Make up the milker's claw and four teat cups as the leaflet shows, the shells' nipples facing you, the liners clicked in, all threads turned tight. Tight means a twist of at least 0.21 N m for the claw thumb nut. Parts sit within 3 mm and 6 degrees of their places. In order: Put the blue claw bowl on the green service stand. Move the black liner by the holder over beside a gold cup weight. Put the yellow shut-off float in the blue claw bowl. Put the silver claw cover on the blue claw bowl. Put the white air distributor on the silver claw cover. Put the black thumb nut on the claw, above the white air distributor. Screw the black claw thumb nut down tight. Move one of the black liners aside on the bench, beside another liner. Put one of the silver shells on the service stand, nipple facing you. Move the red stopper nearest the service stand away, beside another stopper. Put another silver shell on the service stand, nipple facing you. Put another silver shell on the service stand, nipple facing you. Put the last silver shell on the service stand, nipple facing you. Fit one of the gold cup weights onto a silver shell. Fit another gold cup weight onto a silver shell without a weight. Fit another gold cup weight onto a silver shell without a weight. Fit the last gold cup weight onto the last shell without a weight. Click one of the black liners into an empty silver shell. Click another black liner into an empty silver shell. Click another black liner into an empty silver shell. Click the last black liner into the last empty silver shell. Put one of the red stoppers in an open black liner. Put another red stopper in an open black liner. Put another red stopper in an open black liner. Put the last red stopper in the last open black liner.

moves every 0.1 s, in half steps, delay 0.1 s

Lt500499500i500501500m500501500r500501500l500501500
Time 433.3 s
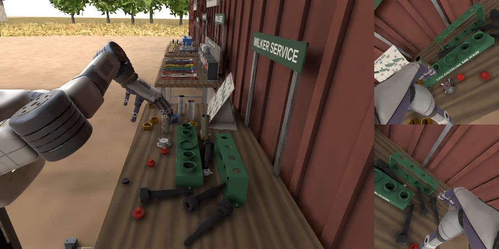C525 R471575424500600500600500503096t515488623i521606624m504606625r487607622l472604602e442542340 L443593507500600500400500497096t515512623i521394624m504394625r487393622l472396602e358591538

L501502507t500496501i500505501m500505500r500505500l500503502
L503502521497498496500i500506501
L509506546495494491500t500493501i500507501m500505500r500505500
L515510573492492485500m500505500r500505500l500502501
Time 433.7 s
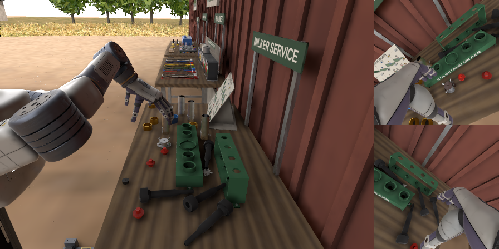C525 R471575424500600500600500503096t515488623i521606624m504606625r487607622l472604602e442542340 L444593510501600499400501496094t515509624i521400625m504398625r488398622l472398604e358593537

L520518595491488482500t500492502i500503501m500502500l500504502
L523524608491482482500t500476501i500512501m500507500
L528530610490476484500t500492501i500503500m500502500r500501500
L533534610490470489500t501482500i500508501m500505501e491524491
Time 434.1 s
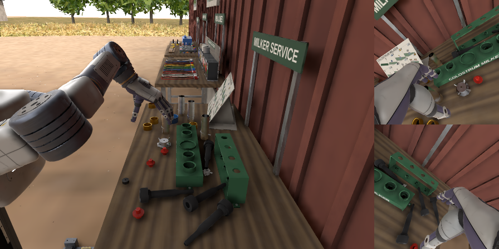C525 R471575424500600500600500503096t515488623i521606624m504606625r487607622l472604602e442542340 L448597529514599493402512485070t515492626i521409627m504404625r488402622l472402606e356605534

L538540604491462491500t500514498i500493499m500498500e495506497
L541546601491456496500i500494499
L545550598492452498500
L546552596491448500500
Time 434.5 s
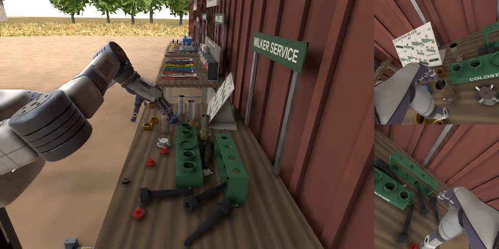C525 R471575424500600500600500503096t515488623i521606624m504606625r487607622l472604602e442542340 L456606550521597490410515459080t515500625i521405626m504403625r488402622l472402606e355607533

L549554593490446502500
L549554593490446502500
L542546581493454501500e524422520
L530534563496464500500e522432515
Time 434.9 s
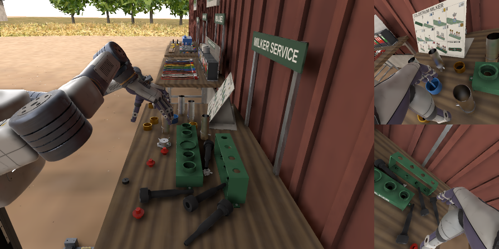C525 R471575424500600500600500503096t515488623i521606624m504606625r487607622l472604602e442542341 L466617569522597490430509429085t515503624i521403625m504403625r488402622l472402606e360599536

L523524550496470498500e530460507
L520522547496474498500e538502498
L523526550496472500500e557540487
L529534560493466501500e585568473
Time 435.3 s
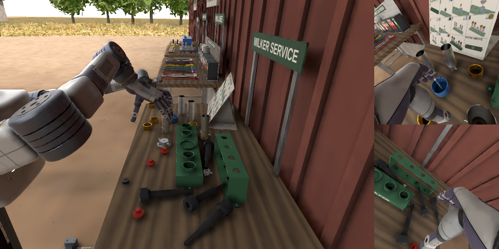C525 R471575424500600500600500503096t515488623i521606624m504606625r487607622l472604602e442542341 L470622580524597492446507416085t515503624i521403625m504403625r488402622l472402606e366591538

L538542571493460501500e612568459
L539552569493460501500e612544457
L532558559495466502500
L519552540496476503500
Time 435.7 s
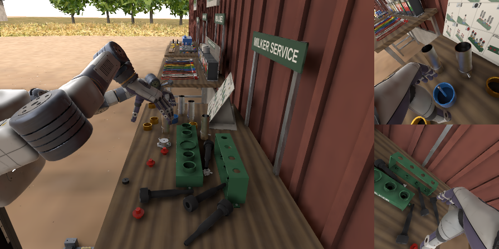C525 R471575424500600500600500503096t515488623i521606624m504606625r487607622l472604602e442541341 L477631593525596493469501405085t515503624i521403625m504403625r488402622l472402606e385602531

L509542519
L501526507
hold
hold
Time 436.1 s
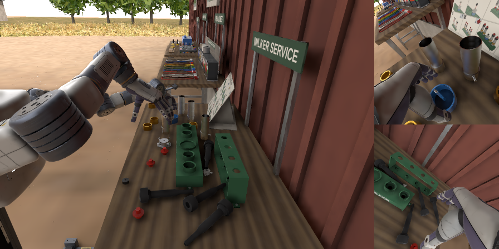C525 R471575424500600500600500503096t515488623i521606624m504606625r487607622l472604602e442542341 L479639597525597493476499403085t515503624i521403625m504403625r488402622l472402606e394603527

hold
hold
L497512501
L496526500
L497540501
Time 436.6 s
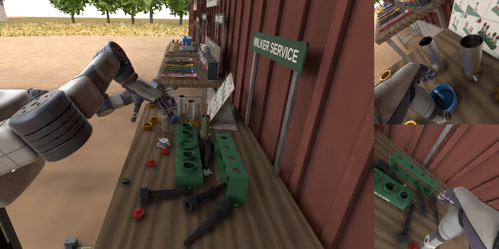C525 R471575424500600500600500503096t515488623i521606624m504606625r487607622l472604602e442542341 L479640597525597494477500403085t515503624i521403625m504403625r488402622l472402606e394604527

L500544500
L500540500
L500528500
L500514500
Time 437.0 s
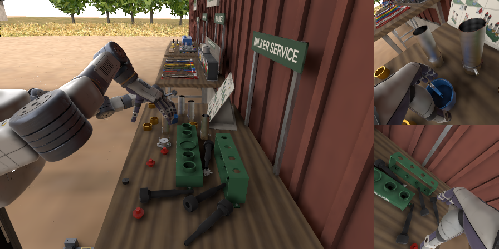C525 R471575424500600500600500503096t515488623i521606624m504606625r487607622l472604602e442542340 L479648597525597493477499403085t515503624i521403625m504403625r488402622l472402606e394606526

hold
hold
Lt500493500i500506500m500506500r500506500l500502501
Lt500487500i500512500m500512500r500512500l501507503
Lt500488500i500511500m500512500r500512500l501508503
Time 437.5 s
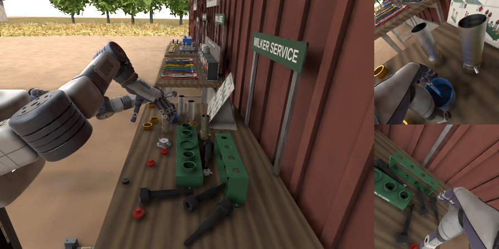C525 R471575424500600500600500503096t515488623i521606624m504606625r487607622l472604602e442542340 L479649597525597494477500403082t515502624i521405626m504404625r488404622l472403606e394607526

Lt500499500i500499500m499500500r500505500l501507502
Lt500495501i500500501m500498500
Lt500487500i500504500m500500499
Lt501483500i500508500m500503500
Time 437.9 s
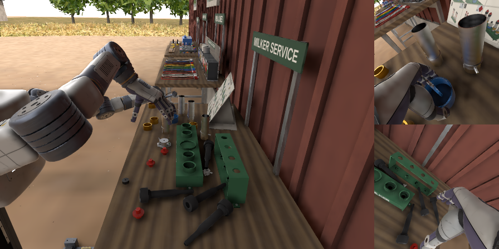C525 R471575424500600500600500503096t515488623i521606624m504606625r487607622l472604602e442542341 L479649597525597494477500403070t515495624i521410626m504410625r488414622l473412609e394607526

Lt501486499m500504500
Lt501485499i499511500m500507500r500503500l500502500
hold
Lt500485499i499512500l499502500
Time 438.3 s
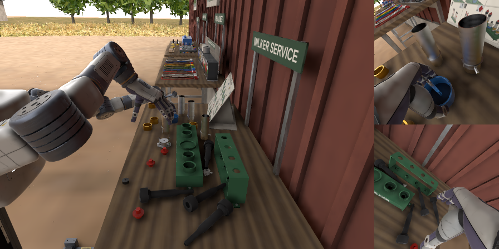C525 R471575424500600500600500503096t515488623i521606624m504606625r487607622l472604602e442542341 L478649597525597494477500403066t515491625i521411626m504410625r488415622l473413609e394607526

hold
L500494500
L500482500
L500460500
L499434497
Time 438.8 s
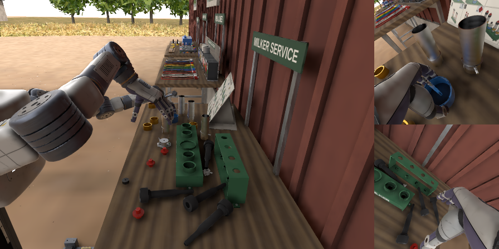C525 R471575424500600500600500503096t515488623i521606624m504606625r487607622l472604602e442542341 L479648597525597494477500403066t515491625i521411626m503410625r488416622l472414609e394607526

L504416482
L509408458
L513410438
L515414430
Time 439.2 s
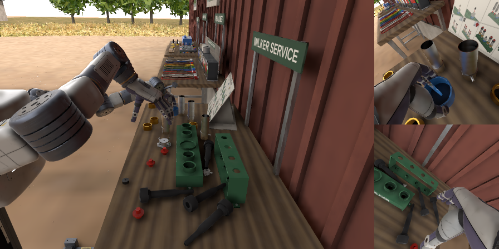C525 R471575424500600500600500503096t515488623i521606624m504606625r487607622l472604602e442542341 L479633593525597494477500403066t515491625i521411626m503410625r488416622l472414609e392603528

L517418426
L519422421
L522432411
L522446405e519496491
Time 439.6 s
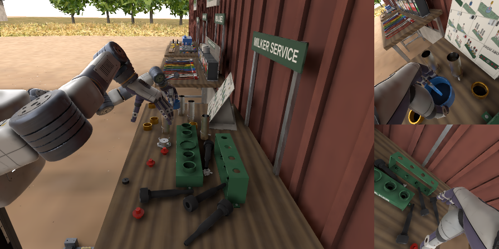C525 R471575424500600500600500503096t515488623i521606624m504606625r487607622l472604602e442542341 L483616578525597494477500403066t515491625i521411626m503410625r488416622l472414609e393602528

L524462396e523502489
L526476393e525508483
L526488391
L525496390
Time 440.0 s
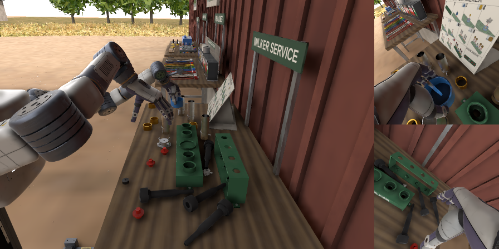C525 R471575424500600500600500503096t515488623i521606624m504606625r487607622l472604602e442542341 L487607558525597494477500403066t515491625i521411626m503410625r488416622l472414609e398602526

L525500390
L525502390
L526508391
L526516391
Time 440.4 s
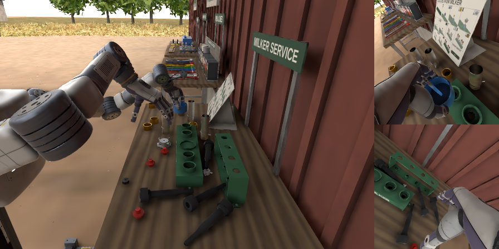C525 R471575424500600500600500503096t515488623i521606624m504606625r487607622l472604602e442541341 L493607536525597494477500403066t515491625i521411626m503410625r488416622l472414609e405606520

L525528395e536520461
L523538398
L521546402
L522554405
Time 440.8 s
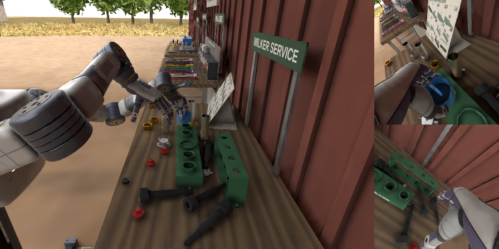C525 R471575424500600500600500503096t515488623i521606624m504606625r487607622l472604602e442542341 L498612514525597494477500403066t515491625i521411626m503410625r488416622l472414609e412610512

L518558418
L514562442
L507556470
L501546489
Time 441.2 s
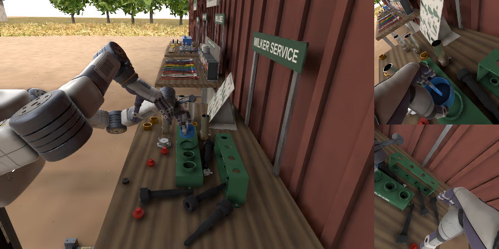C525 R471575424500600500600500503096t515488623i521606624m504606625r487607622l472604602e442542341 L502624498525597494477500403066t515491625i521411626m503410625r488416622l472414609e416617503

L499526497
L500512500
hold
hold
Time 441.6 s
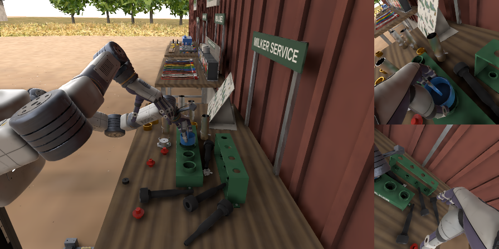C525 R471575424500600500600500503096t515488623i521606624m504606625r487607622l472604602e442542341 L502630496525597494477500403066t515491625i521411626m503410625r488416622l472414609e414621502

hold
L499504497499500502500
L498508495500500504500
L498514495e499500502
L499518497e496502505
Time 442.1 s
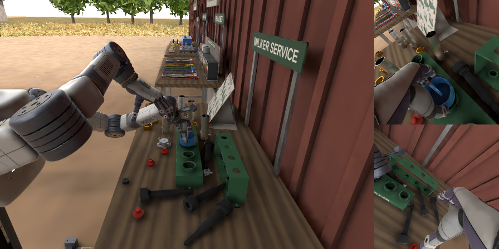C525 R471575424500600500600500503096t515488623i521606624m504606625r487607622l472604602e442542340 L502631496523597494477499403066t515491625i521411626m503410625r488416622l472414609e415621502

L500518500
L499516502
hold
hold
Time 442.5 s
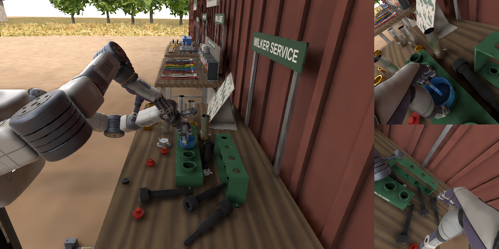C525 R471575424500600500600500503096t515488623i521606624m504606625r487607622l472604602e442542340 L502635496523597494477499403066t515491625i521411626m503410625r488416622l472414609e414621502

hold
L500500500t500492500i500505500m500503500
Lt500501500i500501500m500501500
Lt500502500i500498500m500498500r500498500l500498500
Lt500504500i500496500m500495500r500495500l500496500
Lt500507500i500493500m500493500r500489500l500491498
Lt500507500i500495500m500496500r500490500l500492498
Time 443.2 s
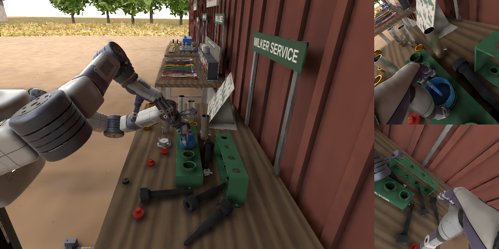C525 R471575424500600500600500503096t515488623i521606624m504606625r487607622l472604602e442542341 L502635496523597494477499403073t515495625i521408626m503407625r488413622l472411609e414622502

Li500499500m501499500
Li500501500
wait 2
L500488500
L500474500
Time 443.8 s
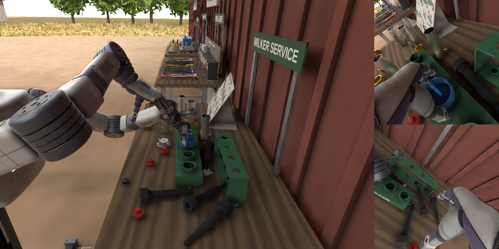C525 R471575424500600500600500503096t515488623i521606624m504606625r487607622l472604602e442542341 L502635496523597494477499403081t515501625i521405626m504405626r488405622l472405607e414622502

L500448500
L499430502504502500500
L487438514517510501500
L475460530534518503500
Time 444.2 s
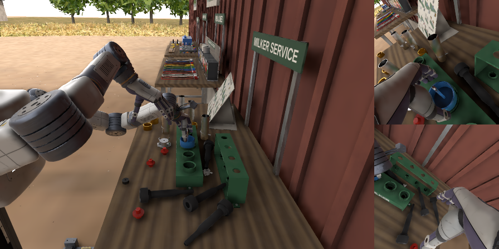C525 R471575424500600500600500503096t515488623i521606624m504606625r487607622l472604602e442542341 L502626496523597494476500403081t515501625i521405626m504405626r488405622l472405607e416618502

L465486541545524503500
L462500544547526502500
L461508541549526503500e436486561
L462506535550526501500
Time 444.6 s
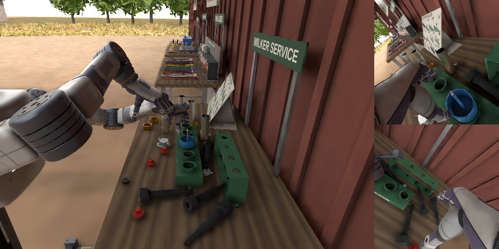C525 R471575424500600500600500503096t515488623i521606624m504606625r487607622l472604602e442542340 L495621504522596518462526411081t515501625i521405626m504405626r488405622l472405607e409615512

L461508522548526500500
L460510506549526499500
L461510484550526497500
L461510460550524492500
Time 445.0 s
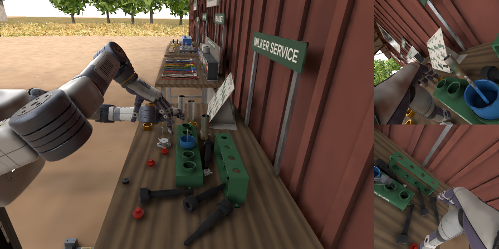C525 R471575424500600500600500503096t515488623i521606624m504606625r487607622l472604602e442542340 L488622510528584546447553434081t515501625i521405626m504405626r488405622l472405607e397612522

L461512431549522490500
L461514409548522487500e502524486
L462514396549522485500e513530477
L461514394549522485500e514538471
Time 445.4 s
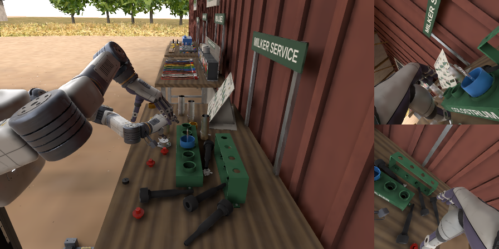C525 R471575424500600500600500503096t515488623i521606624m504606625r487607622l472604602e442542340 L480623498542562566443575466081t515501625i521405626m504405626r488405622l472405607e393615522

L462514396549522485500e499556464
L465518404546522486500e483566461
L474534433534516489500e478556468
L486550463518508495500e486536478
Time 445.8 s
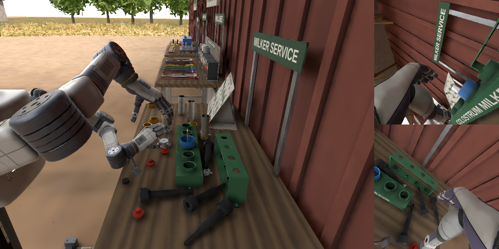C525 R471575424500600500600500503096t515488623i521606624m504606625r487607622l472604602e442542341 L473625477558533574449586502081t515501625i521405626m504405626r488404622l472405607e393625516

L497550488
L500538496503500499500
L500520500
L500508500500500500500
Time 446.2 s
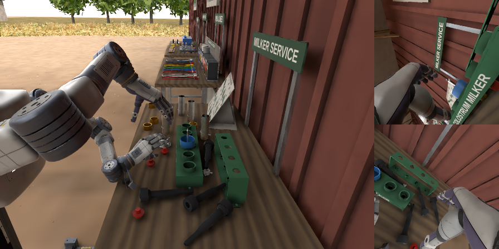C525 R471575424500600500600500503096t515488623i521606624m504606625r487607622l472604602e442542341 L471634472562525575451587511081t515501625i521405626m504405626r488404622l472405607e391630512

hold
hold
L500490500
L500478500
